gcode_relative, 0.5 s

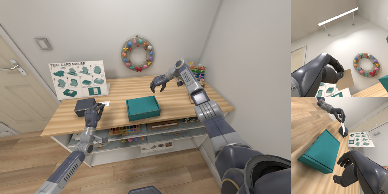R 679 -189 967, 24 3 -97, 5 100 4, 36, tips 15 21 124, 21 72 125, 4 72 125, -12 73 122, -27 75 109. L 584 189 959, 93 -31 -18, -20 -2 -98, 0, tips 15 -42 124, 23 -52 125, 7 -53 125, -9 -41 57, -21 -41 52. Base. Camera 117 -13 1429, 73 -11 -67, -15 -99 0

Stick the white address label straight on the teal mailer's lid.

T1 G91 G1 X-0.1 Y-0.3 Z0.0 A0.0 B0.0 C0.0 S36.0
T2 G91 G1 X-2.1 Y-113.4 Z2.0 A0.3 B-1.4 C-0.8 S0.4
T2 M100 (ring) -0.6 -2.4 -1.3
T2 M100 (little) -0.3 -0.9 -0.6
